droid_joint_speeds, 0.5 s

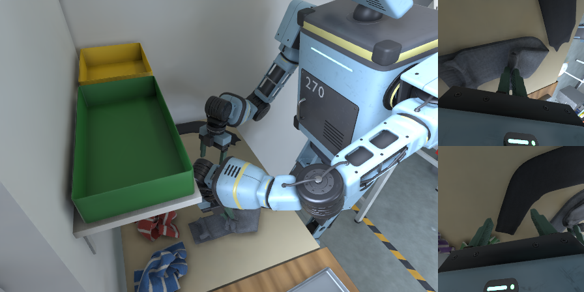R joints 32 10 -28 109 20 -111 6, 422 -125 873, 15 9 -98, -49 87 1, 80. L joints 76 11 -88 60 82 -96 121, 447 99 830, -38 13 -92, -86 31 40, 7. Torso joints 502. Base. Camera 669 553 1553, -29 -71 -65, -93 36 1

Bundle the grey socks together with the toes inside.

[0.00, 0.00, 0.00, 0.00, 0.00, 0.00, 0.00, 0.27, -0.04, -0.15, 0.00, -0.34, 0.00, 0.01, -0.08, 0.93, 0.000, 0.000, 0.000, 0.000]
